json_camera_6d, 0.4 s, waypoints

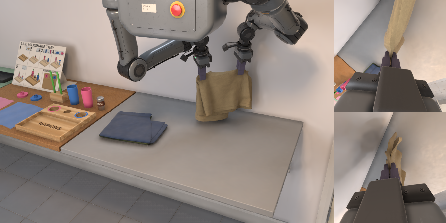R 358 -197 1670, 0 79 62, 23 60 -77, 8. L 166 -168 1635, 10 77 63, 24 60 -77, 8. Base. Camera 887, -4 -88 -46
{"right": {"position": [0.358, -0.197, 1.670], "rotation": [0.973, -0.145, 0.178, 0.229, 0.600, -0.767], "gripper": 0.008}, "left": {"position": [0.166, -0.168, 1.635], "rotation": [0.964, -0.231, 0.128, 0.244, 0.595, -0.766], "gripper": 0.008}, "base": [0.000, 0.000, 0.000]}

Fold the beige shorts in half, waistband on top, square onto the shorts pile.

{"right": {"position": [0.356, -0.196, 1.667], "rotation": [0.997, -0.070, 0.035, 0.072, 0.643, -0.763], "gripper": 0.005}, "left": {"position": [0.160, -0.180, 1.658], "rotation": [0.989, -0.146, -0.001, 0.094, 0.644, -0.759], "gripper": 0.006}, "base": [0.000, 0.000, 0.000]}
